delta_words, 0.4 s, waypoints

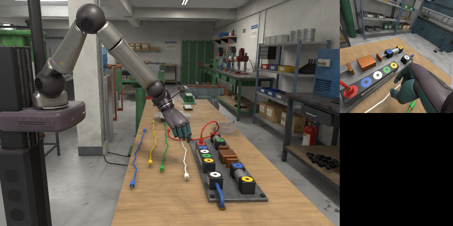R 66 337 1005, 26 95 17, 50 2 -87, 6, tips 16 32 124, 16 63 125, 6 43 73, -10 41 65, -22 39 59. Base. Camera 450, 0 22 97, 100 -1 0

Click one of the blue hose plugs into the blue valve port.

R left 52 down 7 near 61 tipnear 14 ccw 20 tipleft 16 open 4t499497501i499502501m500500501r500500501l501500500 B500500500
